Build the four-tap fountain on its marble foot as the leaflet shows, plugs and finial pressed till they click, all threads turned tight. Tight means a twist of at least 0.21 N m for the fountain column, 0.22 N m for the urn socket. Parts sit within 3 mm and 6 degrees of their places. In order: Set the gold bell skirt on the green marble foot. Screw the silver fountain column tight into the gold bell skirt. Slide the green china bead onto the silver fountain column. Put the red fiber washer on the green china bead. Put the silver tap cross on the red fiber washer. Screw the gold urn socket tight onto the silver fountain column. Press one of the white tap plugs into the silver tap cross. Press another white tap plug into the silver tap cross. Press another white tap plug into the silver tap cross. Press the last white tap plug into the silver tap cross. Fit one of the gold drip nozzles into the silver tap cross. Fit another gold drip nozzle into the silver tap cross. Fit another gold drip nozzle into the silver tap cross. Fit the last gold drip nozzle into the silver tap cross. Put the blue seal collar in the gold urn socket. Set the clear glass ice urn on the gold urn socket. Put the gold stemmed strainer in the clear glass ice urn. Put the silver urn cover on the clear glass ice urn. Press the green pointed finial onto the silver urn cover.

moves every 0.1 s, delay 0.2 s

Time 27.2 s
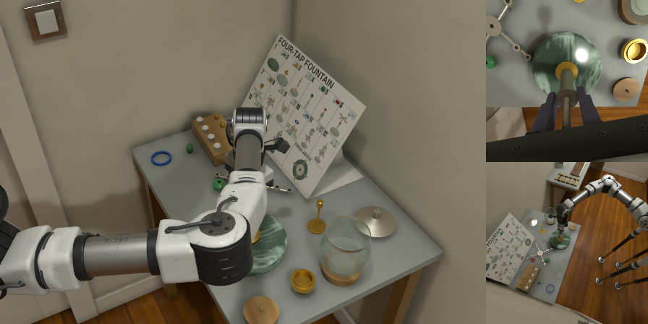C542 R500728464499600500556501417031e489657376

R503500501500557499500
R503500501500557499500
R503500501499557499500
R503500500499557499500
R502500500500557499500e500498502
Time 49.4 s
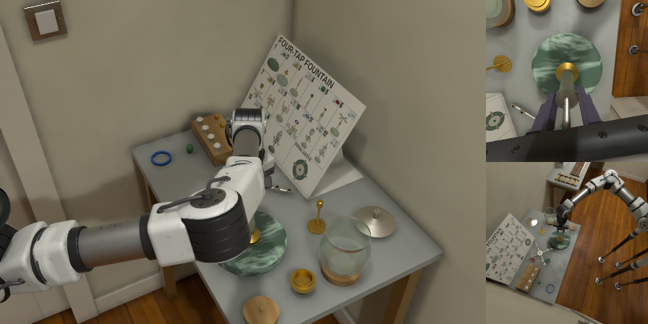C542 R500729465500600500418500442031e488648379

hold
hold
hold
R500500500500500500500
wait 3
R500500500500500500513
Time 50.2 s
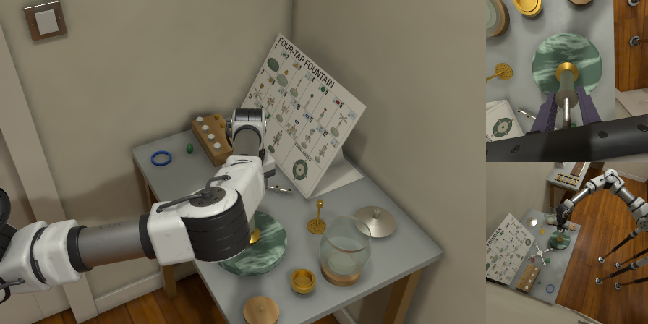C542 R500729465500600500413500451031e488647379

hold
hold
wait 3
R500496500
R501486501
R499481508500494500509
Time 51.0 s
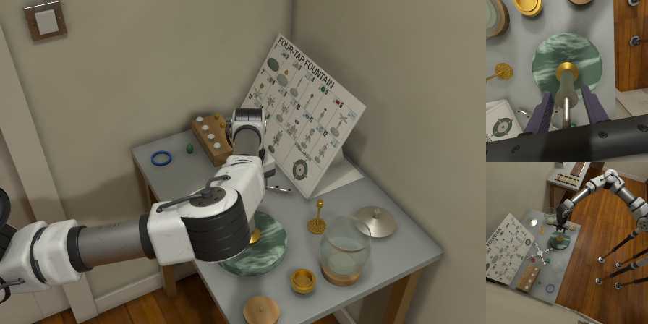C542 R500729465500600500413500451044e488647379

R492487522500484500500
R486498536500473500500
R483507546500462500500
R482511548499456500500
R482511545500453499500
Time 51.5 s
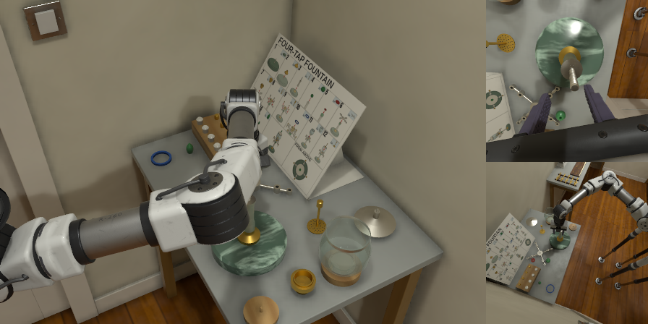C542 R496724476500600500431500427053e487646386

R483512542500453499500
R484513540500453500500
R485517538500453500500
R486523536501453500500
R487530534501453500500
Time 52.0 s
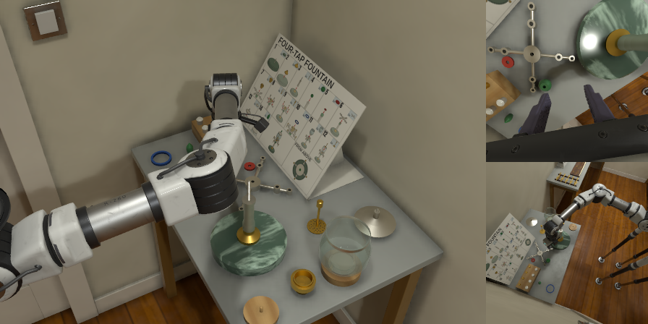C542 R487731500500600499512499401053e483656409

R489539529500454500500
R492544522500458500500
R495542513501468500500
R498532505501480499500
R500516501501491499500
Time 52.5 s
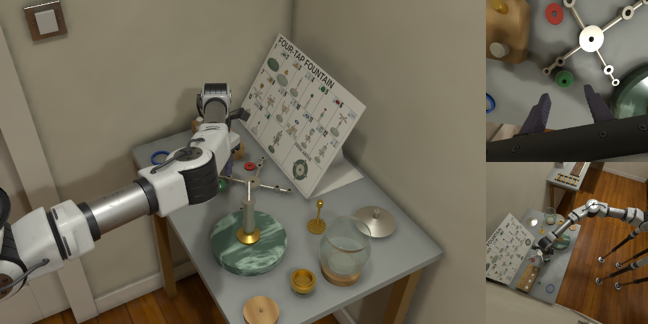C542 R481750515499600499581500441053e475669427

hold
hold
hold
R500511500
R499522499
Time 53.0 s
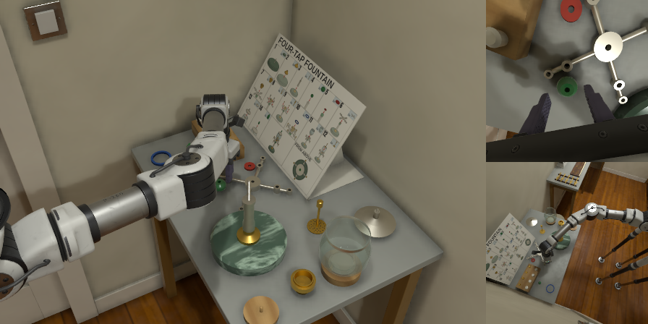C542 R481756515500600500588500452053e473674428

R499525499500500501500e495511502
R501520499
R500512499
hold
hold
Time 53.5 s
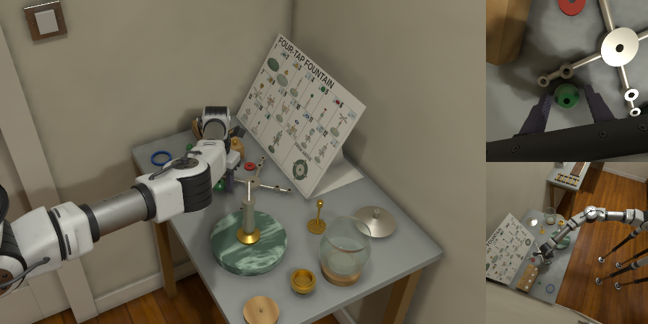C542 R481766515499600500587501452053e472678430

hold
R500499501500500500460
R500500501500500500460
R500500500500500500460
hold
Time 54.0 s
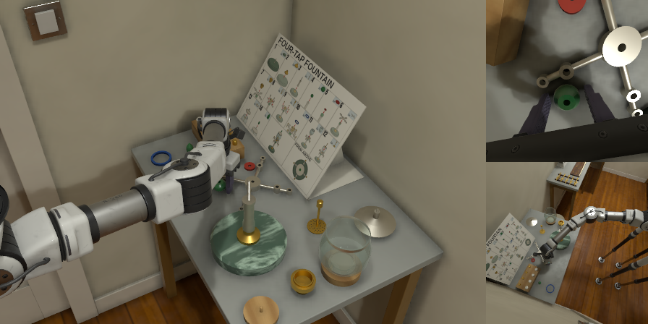C542 R481766515499600500587501452053e471679430

hold
R500500500500500500461
hold
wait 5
R500489500500501500500
R500475499
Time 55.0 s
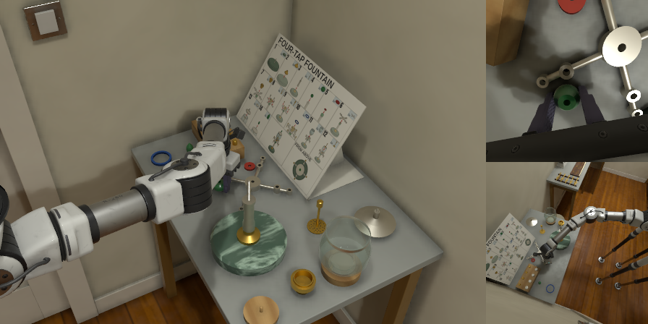C542 R481766515499600500587501452037e471679430

R501459496500502500500
R503449492500503500500
R505442485500505500500
R507440477500506500500
R509443467499506501500
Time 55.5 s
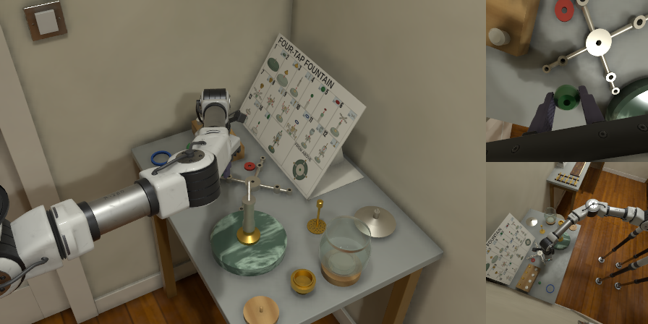C542 R481747513500600501586500448037e476670425

R512448460499506501500
R514455453499507501500
R515461448499507501500
R516465445500507500500
R516467444500506500500
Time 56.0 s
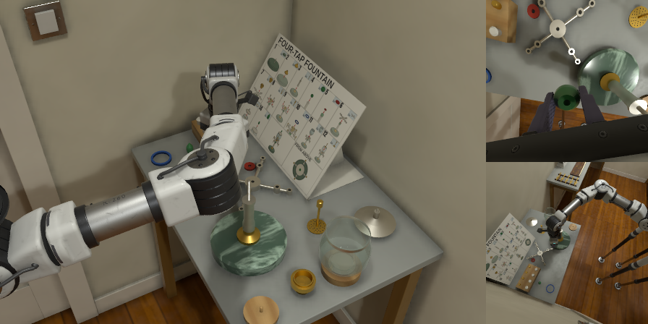C542 R487719492500600501579500438037e484651405

R515471447499505501500
R513476454499504501500
R510488465
R508499476499502500500
R504503488
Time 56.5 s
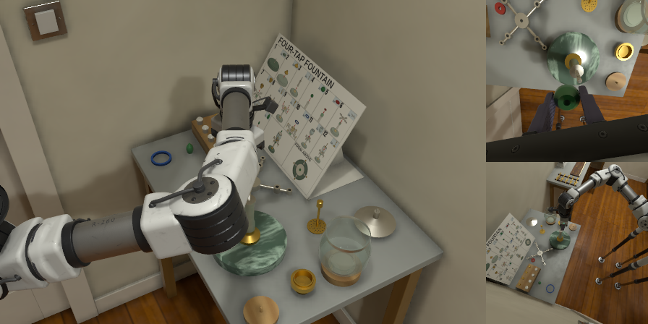C542 R495704465500600501572500431037e486640377

hold
hold
hold
R506501505
R510502510
R509506510
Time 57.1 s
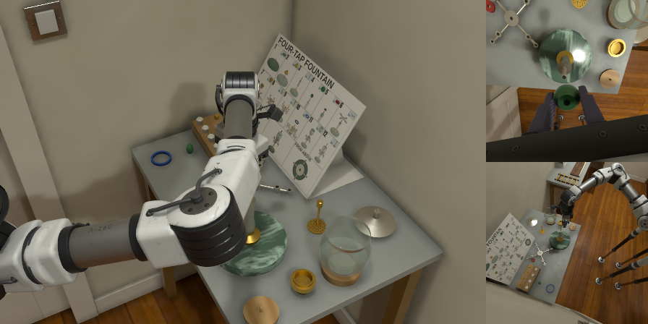C542 R496705461500600500572500430037e486639371

R507508507
R504508504
R501506502
R500506500
R500506499
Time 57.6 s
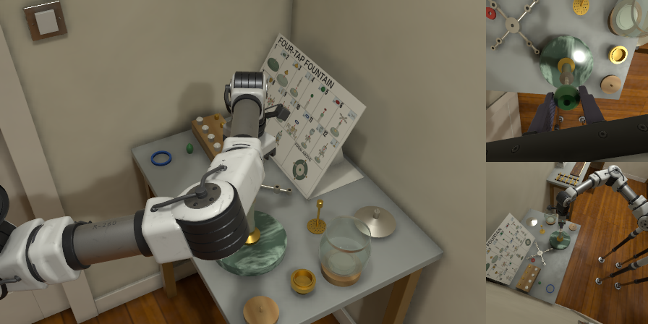C542 R500708465500600500572500430037e487642376

hold
hold
hold
R500511500
R500523500
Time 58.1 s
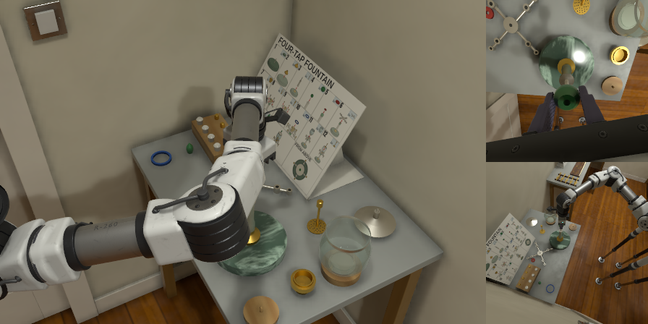C542 R500710465500600500572500430037e487643376

R500529501
R500527500
R500520500501499500500
R500512500
R500506500500500500500
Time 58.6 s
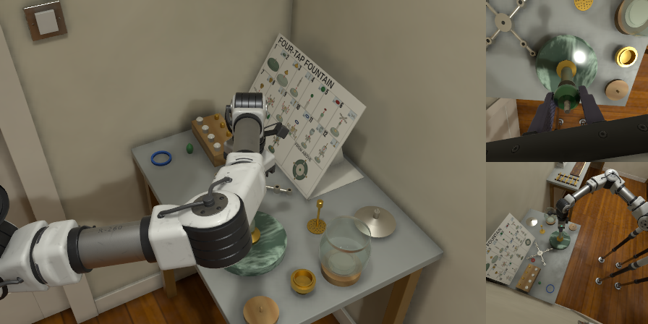C542 R500721465500600500572500430037e488648377

hold
hold
R500500500500500500513
hold
hold
hold
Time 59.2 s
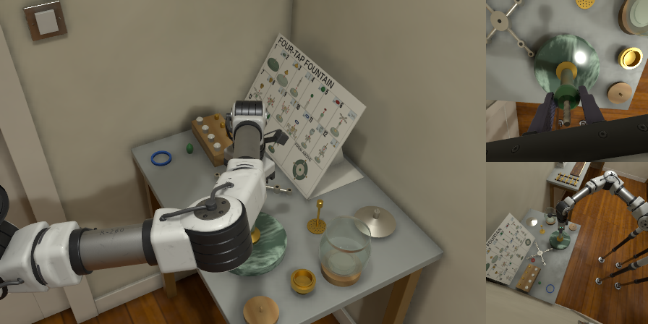C542 R500724465500600500572500430037e489650377

R500498500
R500488500
R502477501
R513476507
R524481514
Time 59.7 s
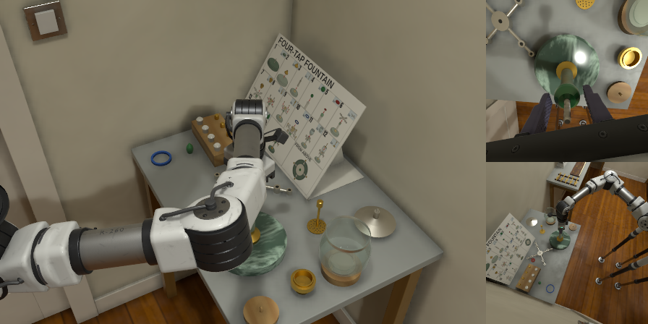C542 R500722465500600500572500430050e488649376

R529489518
R527495517
R516498510
hold
R501500500
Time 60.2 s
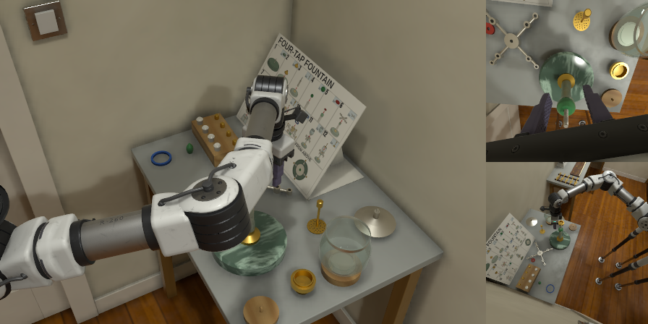C542 R512714472500600500572500431050e488647385

hold
hold
B501503500
B502509500
B504515500
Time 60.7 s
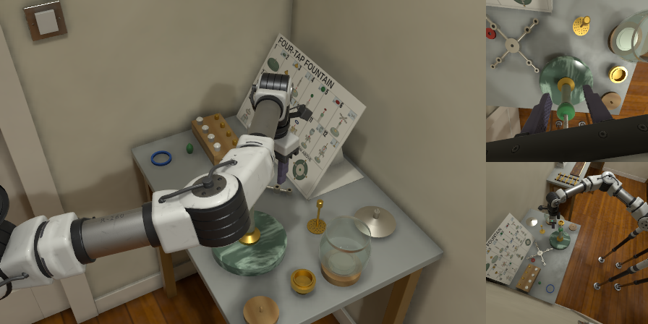C542 R513713473500600500572500431050e488648386

B506521500
B507526500
B508531500
B509535501
B510538501
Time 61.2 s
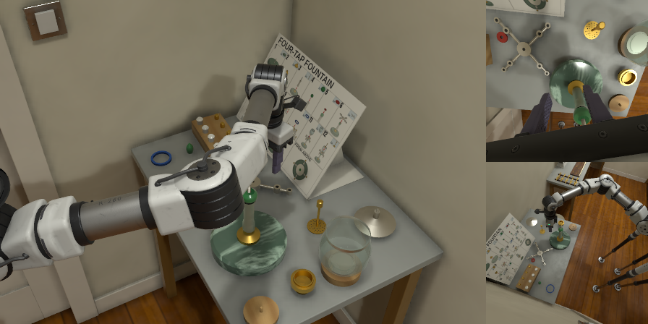C542 R510713483500600500572500431050e485648395

B511540500
B511541500
B511541500
B511541501
B511540500
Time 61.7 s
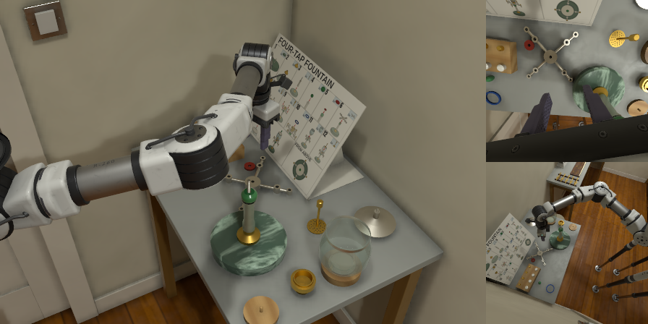C542 R504713504500600500572500431050e479648415

B510537500
B509534500
B508530501
B507525500
B505520500
